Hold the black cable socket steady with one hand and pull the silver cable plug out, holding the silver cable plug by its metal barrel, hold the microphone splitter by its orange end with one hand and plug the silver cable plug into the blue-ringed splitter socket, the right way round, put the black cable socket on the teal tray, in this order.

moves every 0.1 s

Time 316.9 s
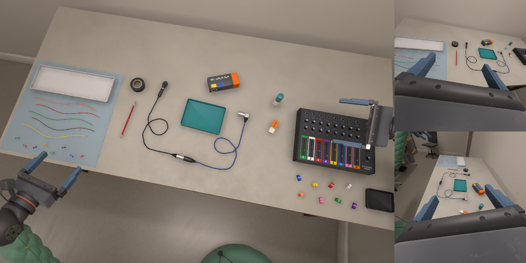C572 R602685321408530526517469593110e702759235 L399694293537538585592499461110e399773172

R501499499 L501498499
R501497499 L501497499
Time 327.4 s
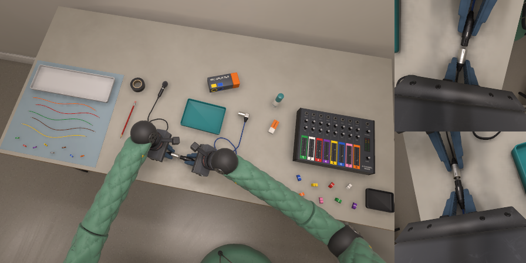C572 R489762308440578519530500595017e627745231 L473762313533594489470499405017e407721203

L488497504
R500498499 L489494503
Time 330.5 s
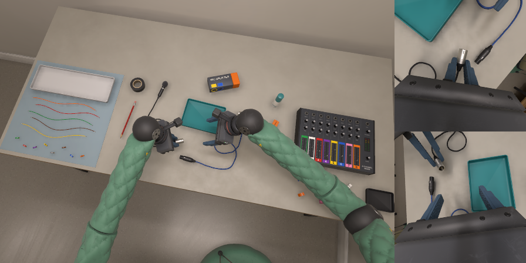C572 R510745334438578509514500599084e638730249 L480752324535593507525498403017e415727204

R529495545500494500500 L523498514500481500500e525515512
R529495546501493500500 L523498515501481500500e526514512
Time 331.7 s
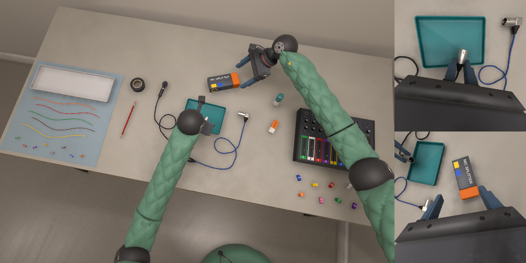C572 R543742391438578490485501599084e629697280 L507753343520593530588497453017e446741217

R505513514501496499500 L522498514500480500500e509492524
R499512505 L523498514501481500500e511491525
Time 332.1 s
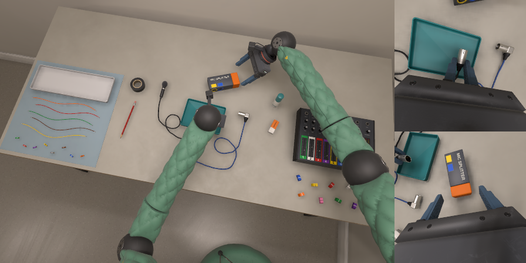C572 R544748395440579488481500598084e623693283 L516753349510593535598497479017e449738225

L522498513500481500500e514490528
L522498513500481500500e516489528
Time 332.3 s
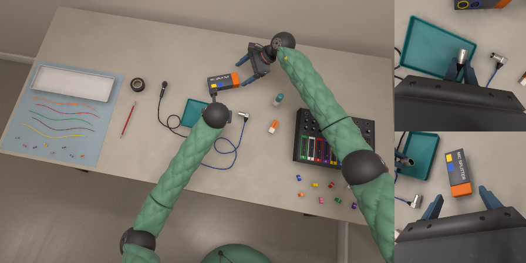C572 R544748395440579488481501598084e623693283 L520753352505593536600497493017e451736230

L520499512500482500500e515489527
L518498511500484500500e512487526
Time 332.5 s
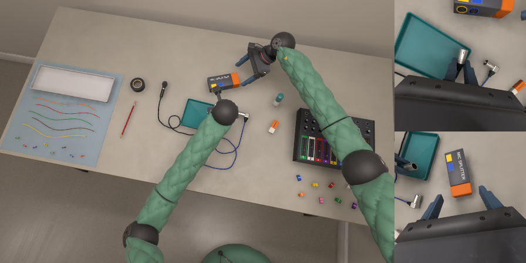C572 R544748395440579488481501598084e622693283 L523753354502593536600497503017e453734235

L515499508500487500500e509488523
R500498498 L510498505500491500500e506489518
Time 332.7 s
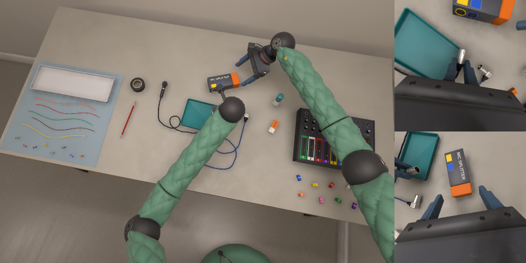C572 R543748395440579488481500598084e623693283 L527753357497593536599497517017e455732239

L506498502e503493512
L503498500500499499500e503496508
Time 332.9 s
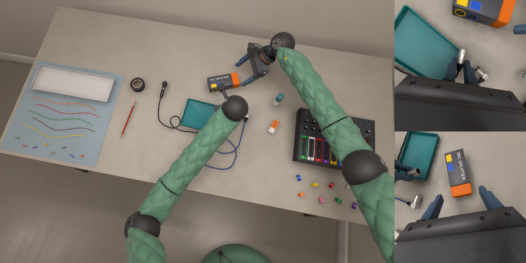C572 R543748395440579488481500598084e622693283 L528753358496593536598497520017e454730241

hold
hold
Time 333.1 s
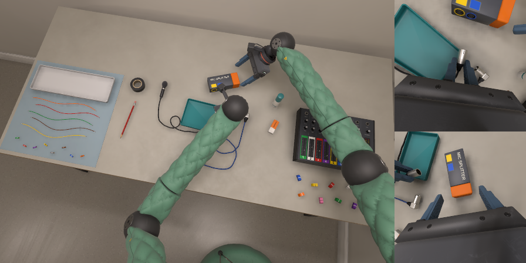C572 R543748395440579488481500598084e623693283 L528753358496593536598496520017e454730241

hold
R500500499 L501498502e502494508
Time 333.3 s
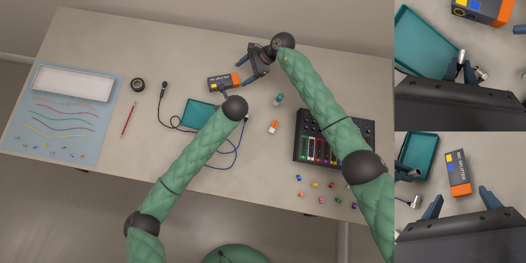C572 R543748395440579488481500598084e623693283 L529753358496593536598496520017e454730241

R498503498 L501498505e499490512
R494509498501499501500 L500497510e496484518
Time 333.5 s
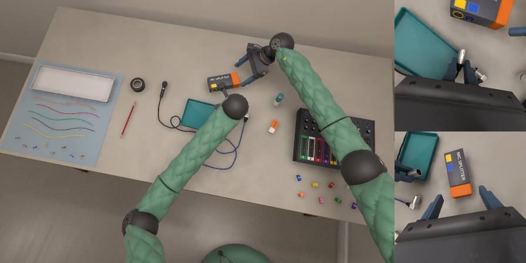C572 R542750395440579488481500598084e622693283 L529753359496593536598496520017e453729243

R492513497 L500498513500499500500e494480521
R490515497 L500498515e494477523
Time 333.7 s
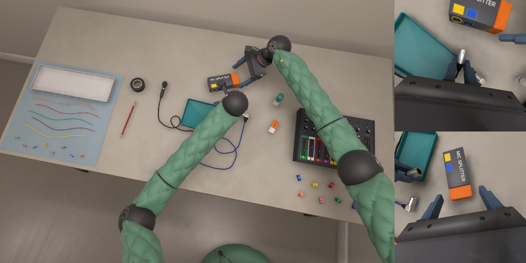C572 R541752395439578488480500598084e619693283 L528753362496593536598496520017e451725246

R490514496 L500501515e495478522
R490513496 L499504513e496480519
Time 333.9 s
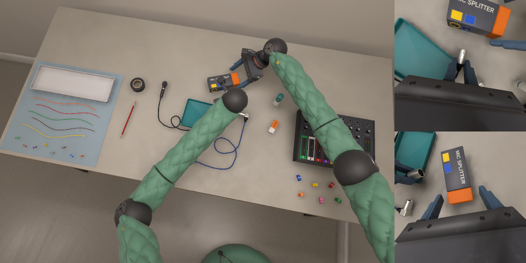C572 R538757395439578488480500598084e617693283 L528754366496593536598496521017e449720250

R491511496 L499505512e501487515
R492507496 L499505508e506494509
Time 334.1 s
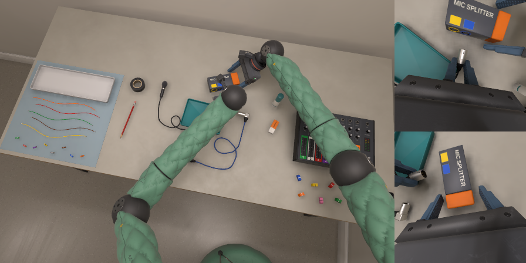C572 R536759394439578488480500598084e614693283 L528755369496593536598496521017e448717253

R496505496 L500503505
R500500497 L501500502
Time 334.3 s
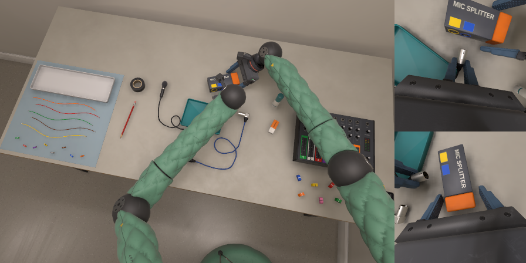C572 R535761394439579488480500598084e613693282 L527756369496593535598496521017e448717253

hold
hold
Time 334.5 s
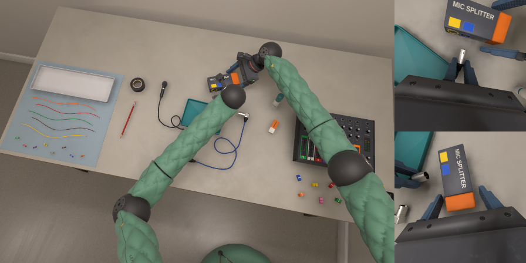C572 R535761394439579488480500598084e613693282 L528756370496593536598496521017e448717253

R501497497500500500460
R501497497500500500460
R501497498500500500460
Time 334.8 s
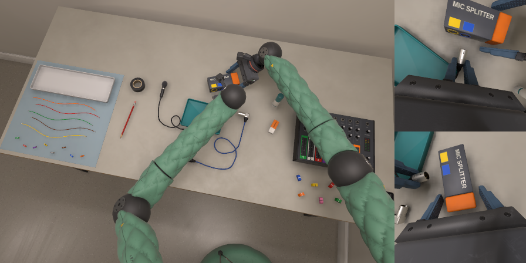C572 R535761394439579488480500598081e612693282 L528756370496593536598496521017e448717253

R502497498500500500460
R501497498500500500460
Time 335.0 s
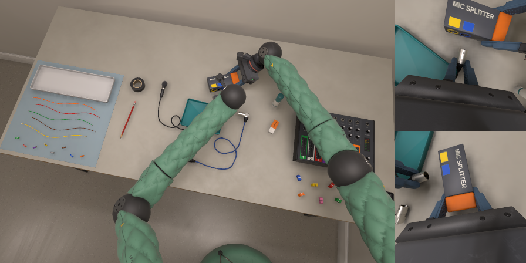C572 R535761394439579488480500598056e612693283 L528756370496593536598496521017e448717253

R501497497500500500490
R501497497500500500490
R502497497500500500490
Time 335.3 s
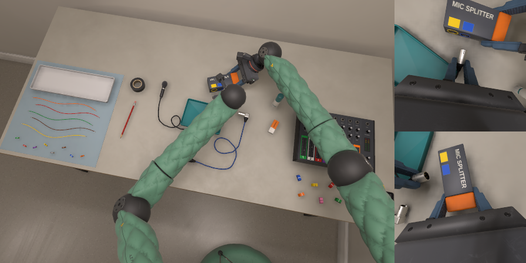C572 R535761394439579488480500598056e612693283 L528756370496593536598496521017e448717253

hold
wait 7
L500499501498500500500
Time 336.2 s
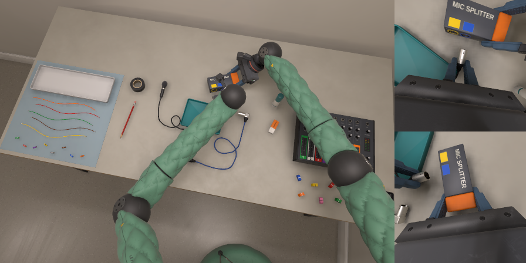C572 R535761394439579488480500598056e612693282 L528756370496593536598496521017e448717253

L499500503496500500500
L499501506494499501500
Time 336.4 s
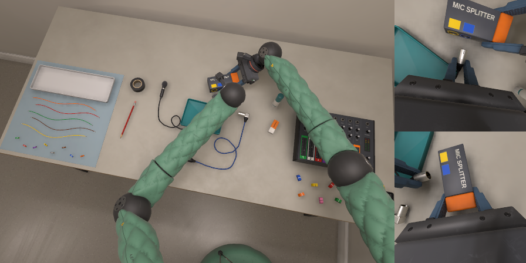C572 R535761394439579488480500598056e612693282 L527757370496594533598497521017e449716255

L499502508493499501500
L499503509
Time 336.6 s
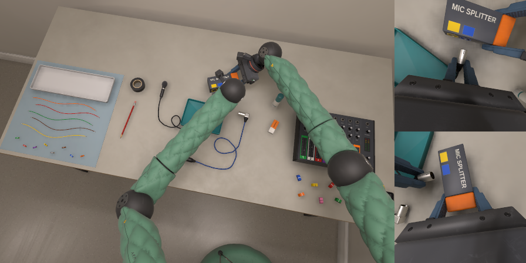C572 R535761394439579488480500598056e612693283 L527757372495596528598498522017e452715257

L498504507498500500500
L499503505
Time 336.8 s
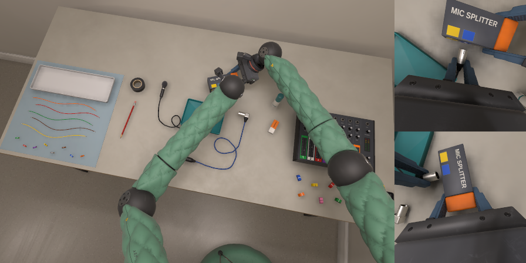C572 R535761394439579487480500598056e612693283 L526759374495596526598499522017e453714258

L500501503
hold
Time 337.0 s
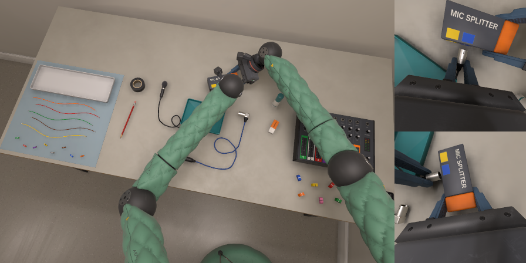C572 R535761394439579488480500598056e613693282 L526760375495596526598499522017e453714258

L501499500
hold
hold
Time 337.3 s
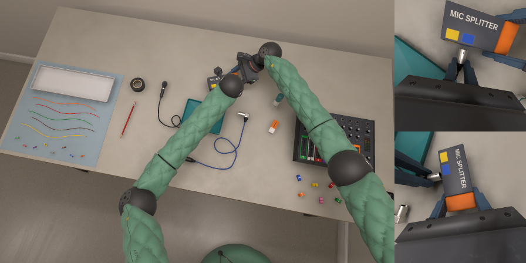C572 R535761394439579488480500598056e613693282 L526760375495596526598499522017e453714259

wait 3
L500498501
L500498503499501500500
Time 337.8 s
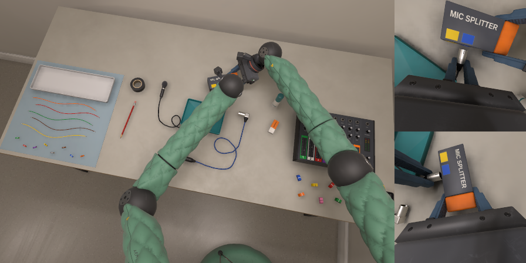C572 R535761394439579488480500598056e612693282 L526760375495596526598499522017e453714259

L500497504
L501497503
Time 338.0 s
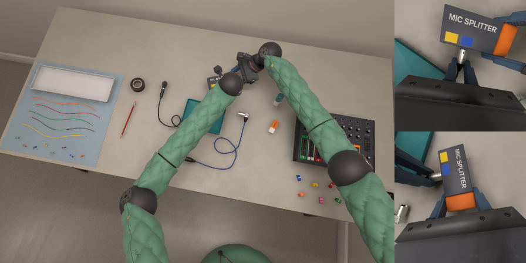C572 R535761394439579488480500598056e612693282 L526760376496597525598499521017e454713260

L500498502
L500499502
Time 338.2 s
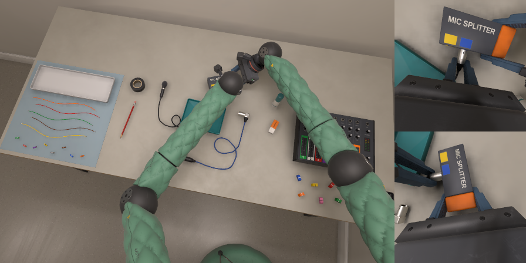C572 R535761394439579488480500598056e612693282 L526760377496597525598499521017e454713260

L499498503
L499497504
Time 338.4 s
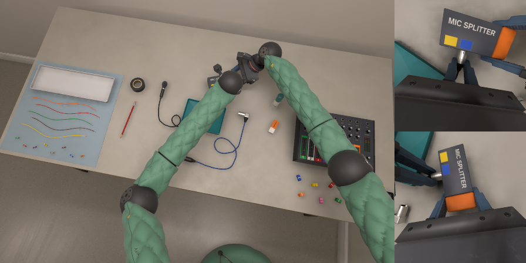C572 R535761394439579488480500598056e613693282 L526760378496597525598499521017e454713260

L499497504
L500497503501500500500
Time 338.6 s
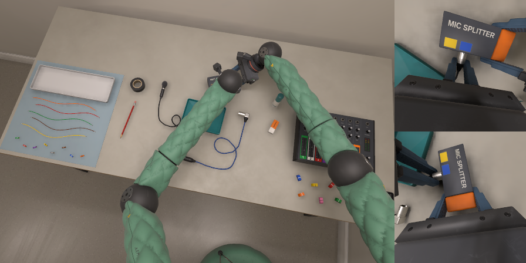C572 R535761394439579488480500598056e613693282 L525760379496597525598499521017e455712261

L500497502
hold
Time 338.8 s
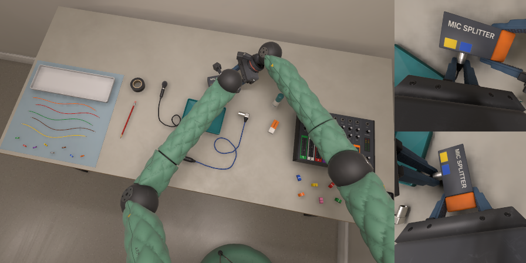C572 R535761394439579488481500598056e613693282 L525760379496597525598499521017e455712261

hold
L499497503501501501500
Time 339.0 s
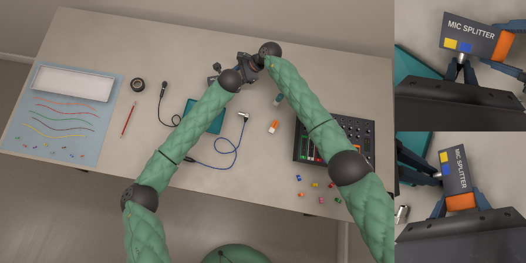C572 R535761394439579488481500598056e613693282 L525760379496597525598499521017e455712261

L499496506
L498496507
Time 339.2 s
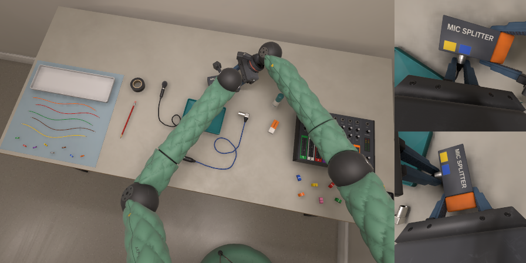C572 R535761394439579489481500598056e613693282 L525760380496597525598499520017e455712262

L498495506502501500500
L498495507
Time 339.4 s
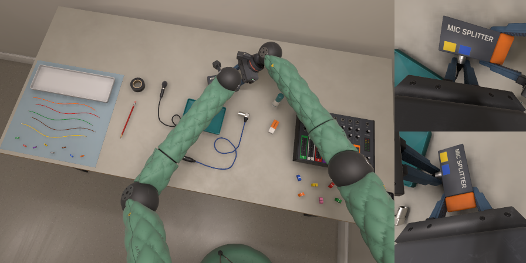C572 R535760395439579489482500598056e613694282 L525759381496597525598499519017e455711262

L498494508
L498494509502501501500
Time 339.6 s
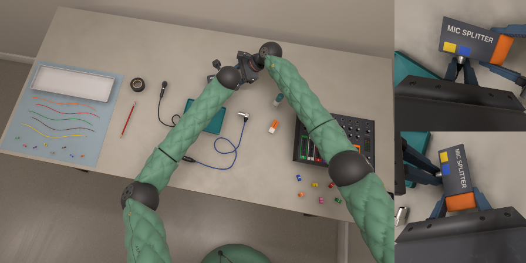C572 R535760395439578490483499599057e613694282 L525759382496597525598499518017e455711263

L497494510503501501500
L497494510503501500500
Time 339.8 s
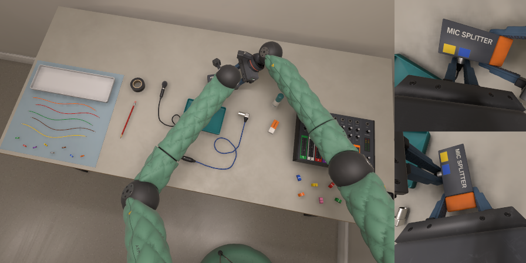C572 R535760395439578490484499599057e613694282 L524759383496597525598499517017e456710263

L497494509
hold
